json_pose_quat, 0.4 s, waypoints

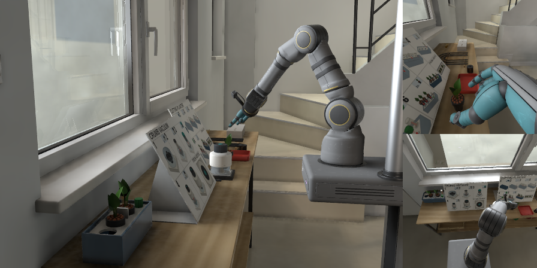R 433 -365 201, 66 -26 -71, -37 -93 0, 38, tips 13 4 104, 13 74 105, 5 36 62. Base. Camera 295 1432 487, 15 -97 -18, -99 -15 0
{"arm": {"position": [0.433, -0.365, 0.201], "rotation": [0.072, 0.907, -0.176, 0.376], "gripper": 0.038, "thumb": [0.013, 0.004, 0.104], "index": [0.013, 0.074, 0.105], "middle": [0.005, 0.036, 0.062]}, "base": [0.000, 0.000, 0.000]}

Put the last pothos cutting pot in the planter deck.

{"base": [-0.011, -0.067, -0.002]}
